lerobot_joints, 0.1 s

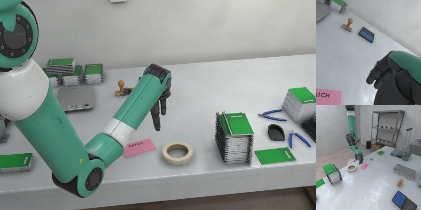R joints -6 12 100 17 -76 -28, 657 141 132, 5 -1 -100, 82 57 3, 74, tips 21 11 153, 29 105 155, 6 105 154. Camera -188 -584 857, 65 56 -52, 63 -77 -4
{"j1.pos": -6.4, "j2.pos": 11.6, "j3.pos": 99.7, "j4.pos": 16.7, "j5.pos": -76.0, "j6.pos": -28.1, "grip.pos": 62, "thumb_x.pos": 21.3, "thumb_y.pos": 10.9, "thumb_z.pos": 153.4, "index_x.pos": 29.4, "index_y.pos": 104.9, "index_z.pos": 154.7, "middle_x.pos": 6.0, "middle_y.pos": 104.9, "middle_z.pos": 154.5}

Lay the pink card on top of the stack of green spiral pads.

{"j1.pos": -6.3, "j2.pos": 12.0, "j3.pos": 96.9, "j4.pos": 22.1, "j5.pos": -77.6, "j6.pos": -36.7, "grip.pos": 62, "thumb_x.pos": 21.4, "thumb_y.pos": 11.2, "thumb_z.pos": 152.9, "index_x.pos": 29.4, "index_y.pos": 105.1, "index_z.pos": 154.7, "middle_x.pos": 6.0, "middle_y.pos": 105.1, "middle_z.pos": 154.5}
